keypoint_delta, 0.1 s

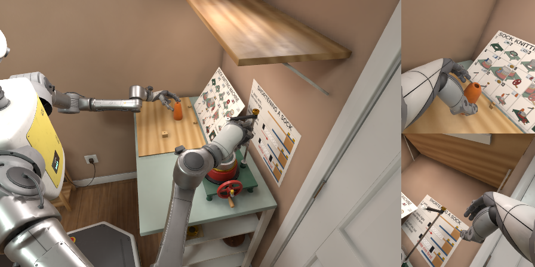R 145 494 543, 56 64 52, 47 -76 45, 35, tips 14 25 134, 25 77 135, 7 76 135, -11 44 71. L -120 797 1160, 79 57 -24, -29 0 -96, 68, tips 12 -9 133, 26 -93 135, 7 -93 135, -11 -43 71. Base. Camera 898, 3 66 75, 100 -4 0

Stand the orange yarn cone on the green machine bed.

R500500500499500501499500501t500500500i500499500m499500500r500500500 L512517495502500506499499497t500500500i500500500m500500500r500500500 B500500500
